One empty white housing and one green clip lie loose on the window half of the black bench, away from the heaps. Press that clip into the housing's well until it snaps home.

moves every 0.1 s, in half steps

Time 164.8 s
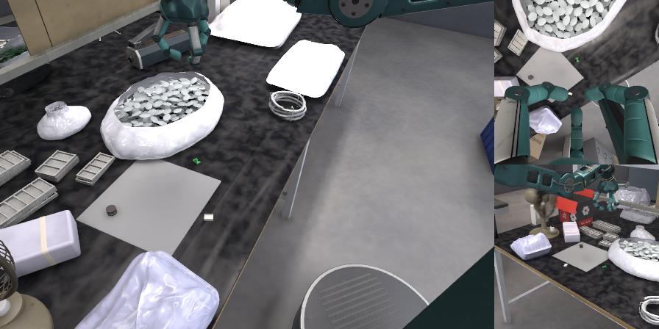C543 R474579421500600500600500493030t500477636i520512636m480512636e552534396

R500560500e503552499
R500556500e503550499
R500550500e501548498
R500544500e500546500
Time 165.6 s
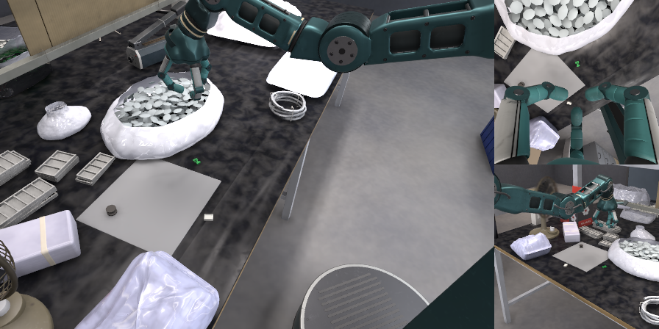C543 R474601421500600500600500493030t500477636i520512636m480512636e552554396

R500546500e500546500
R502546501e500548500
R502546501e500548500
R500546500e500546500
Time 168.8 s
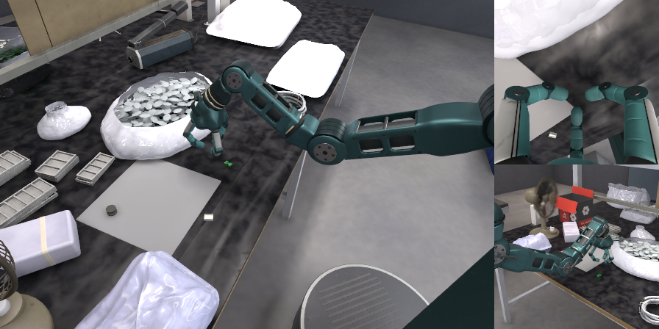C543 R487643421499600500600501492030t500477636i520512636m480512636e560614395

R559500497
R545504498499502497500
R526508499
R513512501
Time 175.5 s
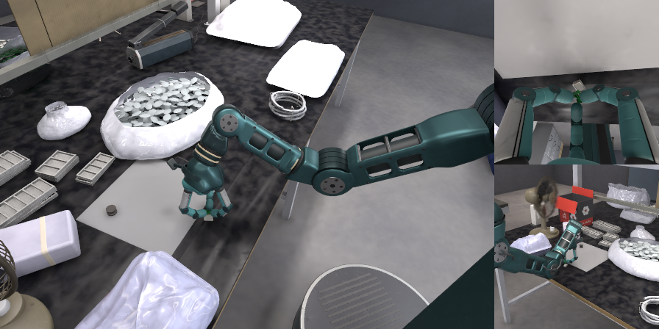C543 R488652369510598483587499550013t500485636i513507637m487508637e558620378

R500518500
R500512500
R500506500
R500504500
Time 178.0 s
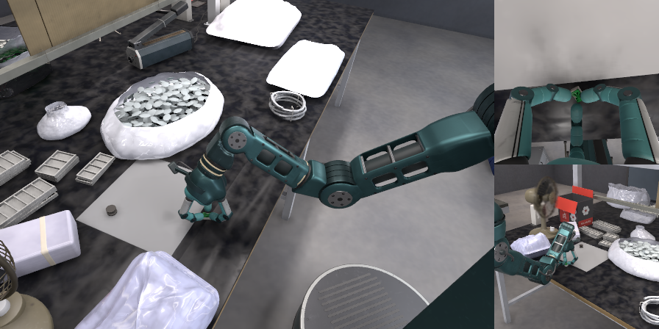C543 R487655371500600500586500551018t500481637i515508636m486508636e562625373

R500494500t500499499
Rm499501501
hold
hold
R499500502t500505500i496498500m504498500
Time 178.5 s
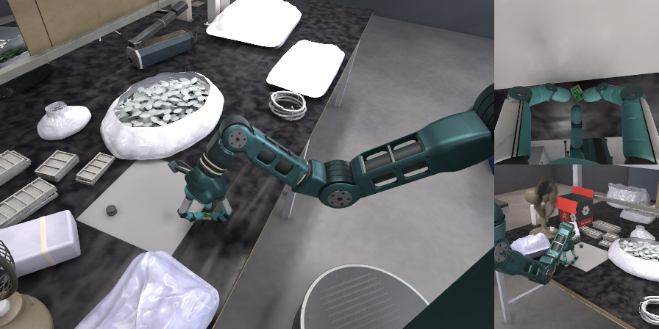C543 R487655371500600500586500551022t500480637i517510636m483510637e562625373

R498500503
Rt500505500i496498500m505497500
Rt500504500i496497500m504497500
R500502500t500504500i496497500m504497500
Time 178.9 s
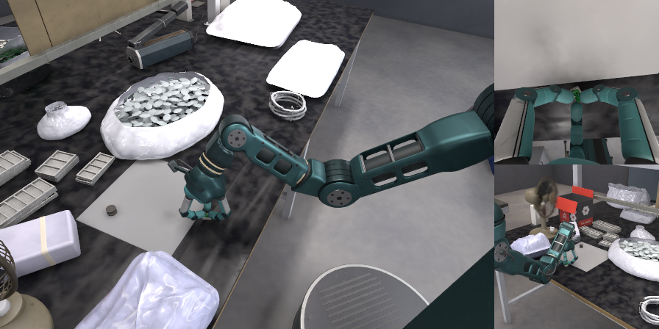C543 R487655371500600500586500551010t500487637i512507637m489506637e562625373

R500504500t500504500i496497500m505497500
R500506500t500504500i495497500m505497500
R500506500t500505500i496497500m505497500
R502508501t500505500i495497500
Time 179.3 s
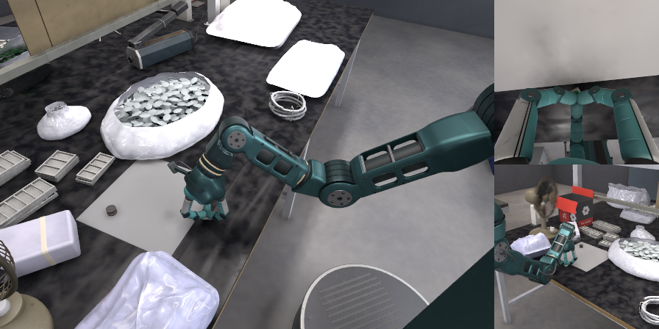C543 R487655371499600500586501551000t500492637i508504637m493504637e562625373

R502512501t500503497i495497496m505497496
R502520501t500511491i485491486m515491486
R503524499t500518485i477487476m523487476
R501526498t500519484i476486474m524486474
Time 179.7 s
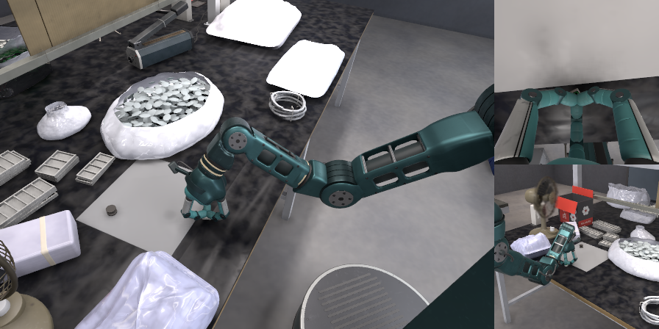C543 R487656371498600500586501551000t500494635i506504635m494503635e563625373

R501530498t500518485i476486475m524486475
R501530498
R503532499
Ri476486476
Rm524486476
hold
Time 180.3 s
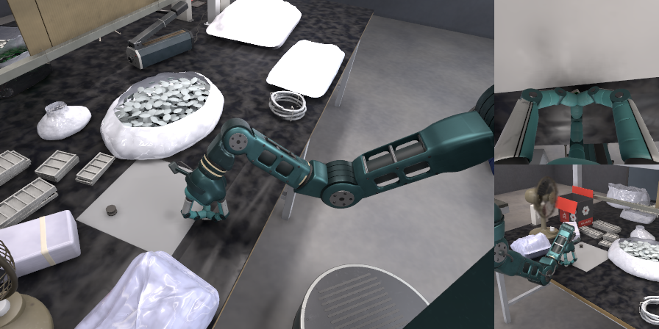C543 R486656371498600500586502551000t500494635i506504635m494503635e563625373

hold
R503510499t500517486i477487477m523486477
R499484502t500506494i487493489m513493489
R486452508t500485503i509505502m491505502
R475420516t500473505i524514505m476514505
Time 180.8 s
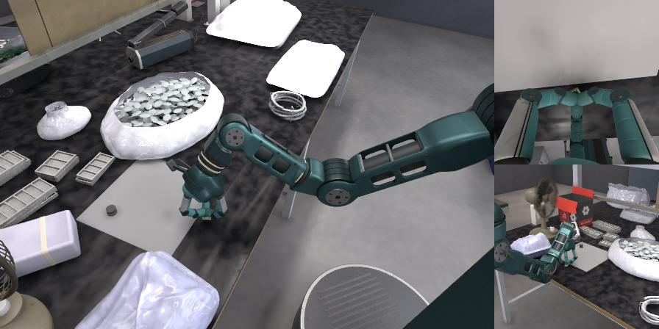C543 R485652372500600500586500551000t500491635i506504635m494504635e560623374

R469416519i525514506m475514506
R463426521t500483503
R466444520
R472456517t500497501
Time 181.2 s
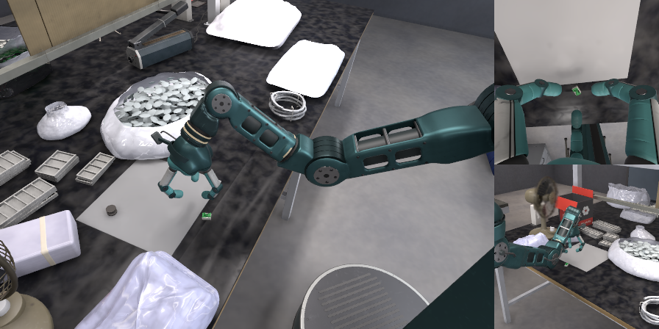C543 R478637376500600500586500551053t500465641i530517641m470517641e551609377

R480468512
R486480508
R494492503
hold
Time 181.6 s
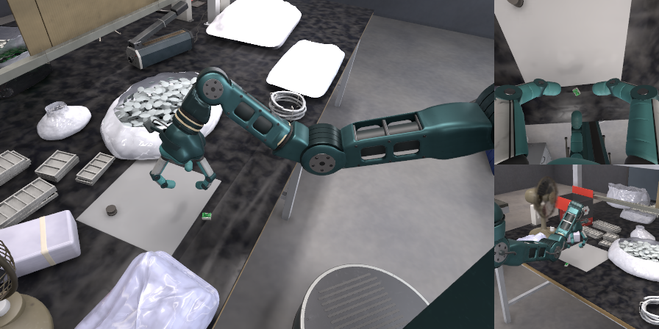C543 R475632378500600500586500551054t500464641i531518641m469518641e549604378

hold
hold
hold
hold
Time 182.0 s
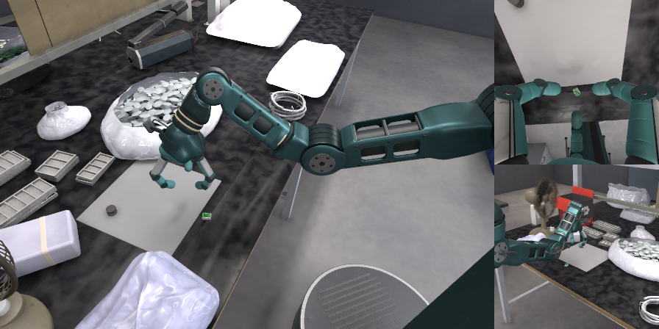C543 R475632378500600500586500551054t500464641i531518641m469518641e549604378

hold
hold
hold
hold
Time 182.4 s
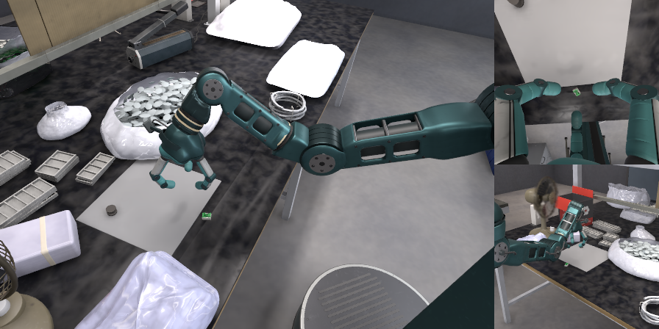C543 R475632378500600500586500551054t500464641i531518641m469518641e549604378

done
